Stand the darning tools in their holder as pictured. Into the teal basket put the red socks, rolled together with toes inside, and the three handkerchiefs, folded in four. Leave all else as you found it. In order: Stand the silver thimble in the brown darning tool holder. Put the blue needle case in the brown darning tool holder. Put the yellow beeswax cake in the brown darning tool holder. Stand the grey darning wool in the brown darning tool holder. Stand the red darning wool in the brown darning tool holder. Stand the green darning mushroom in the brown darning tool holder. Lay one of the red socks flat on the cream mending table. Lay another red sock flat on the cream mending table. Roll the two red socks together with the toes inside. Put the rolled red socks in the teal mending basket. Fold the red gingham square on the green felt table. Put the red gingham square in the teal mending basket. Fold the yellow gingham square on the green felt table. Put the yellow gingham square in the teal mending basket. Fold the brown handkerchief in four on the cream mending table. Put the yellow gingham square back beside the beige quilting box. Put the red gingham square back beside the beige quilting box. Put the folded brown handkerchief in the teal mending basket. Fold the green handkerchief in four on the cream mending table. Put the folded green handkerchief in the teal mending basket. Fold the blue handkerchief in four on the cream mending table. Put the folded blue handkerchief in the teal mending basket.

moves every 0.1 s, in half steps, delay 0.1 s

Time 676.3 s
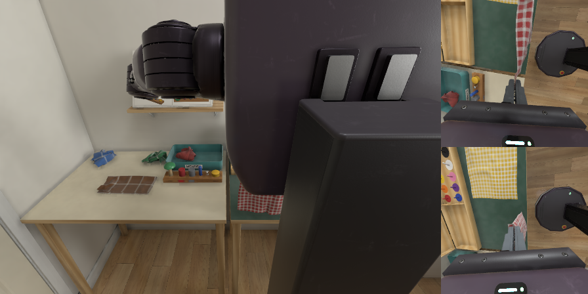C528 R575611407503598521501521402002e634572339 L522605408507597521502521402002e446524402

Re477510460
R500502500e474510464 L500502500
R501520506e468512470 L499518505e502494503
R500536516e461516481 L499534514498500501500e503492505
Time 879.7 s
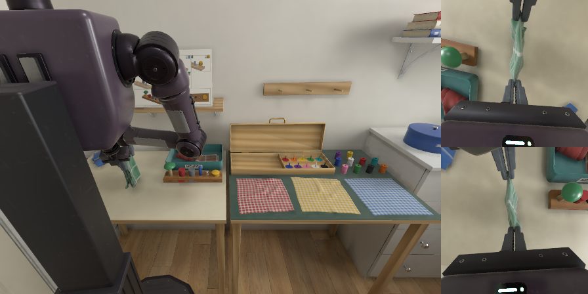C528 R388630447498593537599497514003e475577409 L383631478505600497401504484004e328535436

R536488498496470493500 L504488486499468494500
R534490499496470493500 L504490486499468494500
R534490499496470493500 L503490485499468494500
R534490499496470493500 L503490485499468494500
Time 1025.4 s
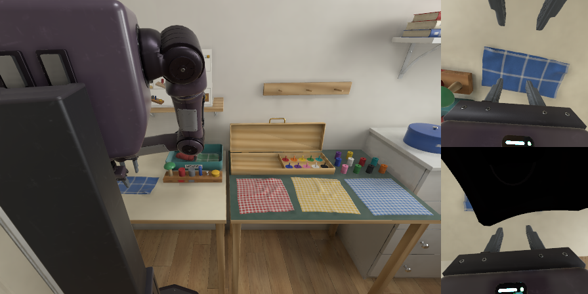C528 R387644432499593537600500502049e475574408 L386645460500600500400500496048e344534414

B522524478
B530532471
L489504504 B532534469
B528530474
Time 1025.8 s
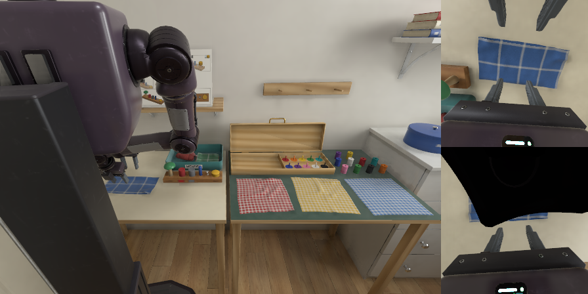C528 R381644442501593537600501496049e468574411 L382644470500600500400500503048e338535424

B518520483
hold
hold
hold
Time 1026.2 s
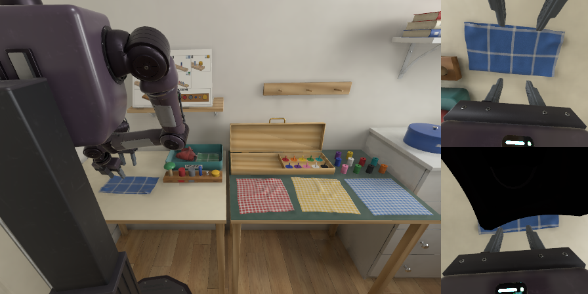C528 R375644449503593537600500491049e462574415 L377645477500600500400500507048e331534435

hold
hold
hold
hold
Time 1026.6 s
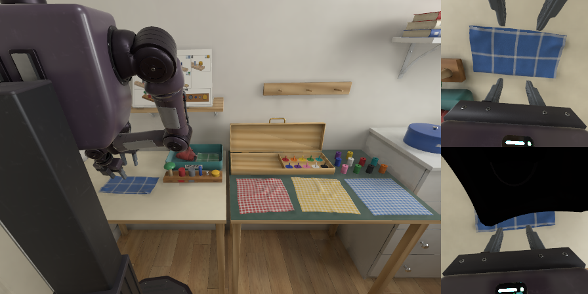C528 R377644448503593537600501491049e462574415 L379644476500600500400500507048e332534435

hold
hold
hold
R502500499 L502500499
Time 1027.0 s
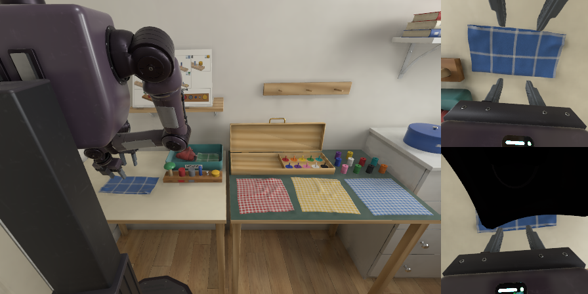C528 R376644448503593537600500491049e461574415 L379644476500600500400500507048e332534435

R500512500e497514499 L500512500e505514501
R498528501e498530501 L499530498e503532501
R502542499e498542501 L501540497e504544500
R502542499e498542501 L501542497e504544500
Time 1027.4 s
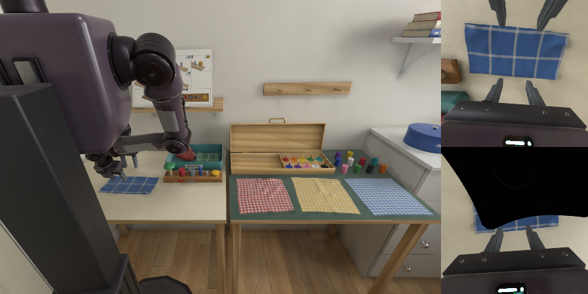C528 R376648448503593537600500491049e461577415 L378649476500600500400500507048e332538435

R501536497e499540498 L501534497e503538501
R501522497e499528498 L501522497e503526501
L502506499
hold
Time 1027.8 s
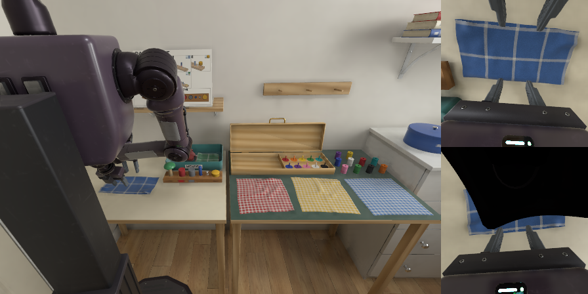C528 R376655448503593537600500491049e461585415 L379656476500600500400500507048e332546435

L501498497
hold
hold
R503512498 L502508499
R502524496 L503518501497500499500
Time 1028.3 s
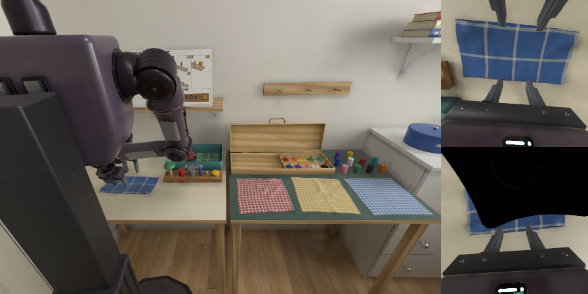C528 R376655448503593537600500491049e461585415 L379656476500600500400500507048e332546435

R502530496 L503522501
R502530496 L502520503498502501500
R504530495500498500500 L503520501497502502500
R502526496 L503518501
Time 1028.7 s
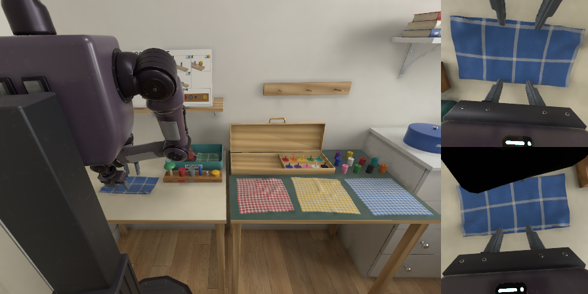C528 R376661448503593537600500491049e460585415 L379660477500600498400500508048e336548435

R502516496 L502510499
R501504497
L501498497499500498500
hold
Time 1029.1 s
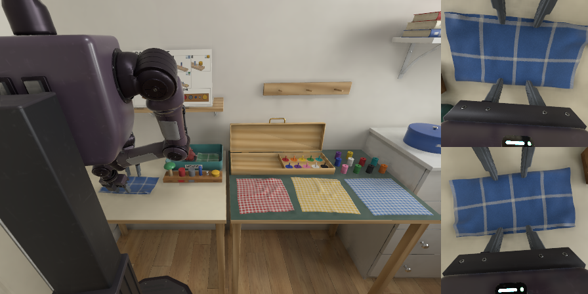C528 R377665447503593537600500492049e460585416 L379663477499600497400500508048e339550435

hold
hold
hold
R500504500 L501502502
R498508501 L503508505
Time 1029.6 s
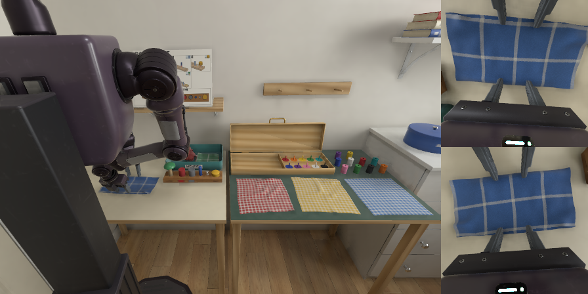C528 R377665448503593537600500492049e460585416 L379663477500600496400500508048e339550435

R499506498 L502510503
R501504497 L500508500
L501508497
L501510497
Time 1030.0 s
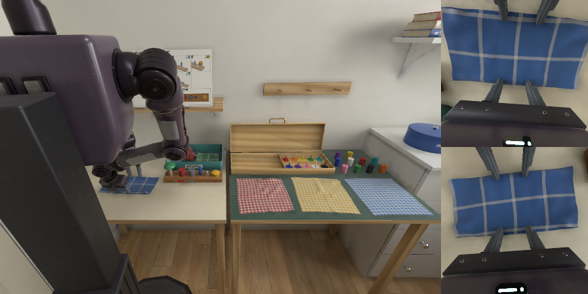C528 R376666448503593537600500492049e459585416 L379665478500600496400500508048e342551434

L501508497
L499506498
hold
hold
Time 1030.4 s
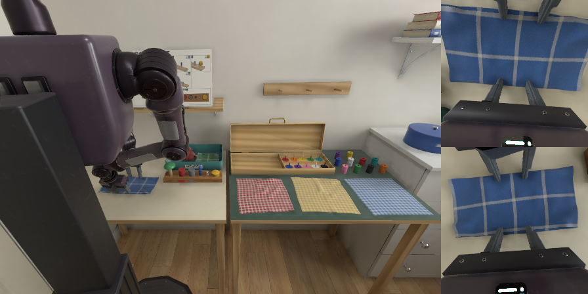C528 R376666448503593537600500492049e459585416 L379667478500600496400500508048e343552434

R502504499500500500490 L499502498500500500490
hold
hold
hold
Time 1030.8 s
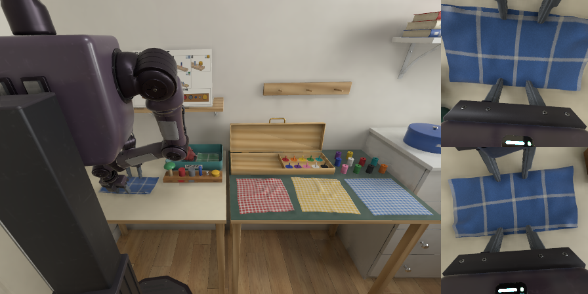C528 R376666448503593538600500492049e459584416 L379667478500600496400500508048e344552434

hold
L501502497
R502504499500500500490 L501502497500500500490
R502504499500500500490 L501502497500500500490
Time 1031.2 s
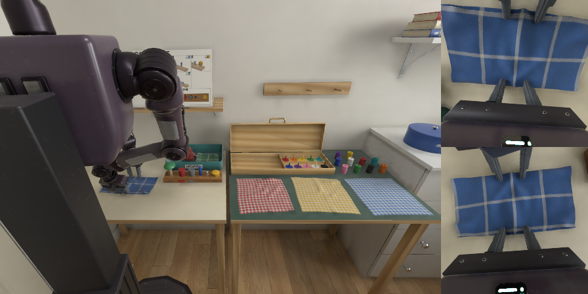C528 R376666448503593538600500492032e459585416 L379667478500600496400500508032e344552434

hold
hold
R503504498500500500497 L501502497500500500497
hold
hold
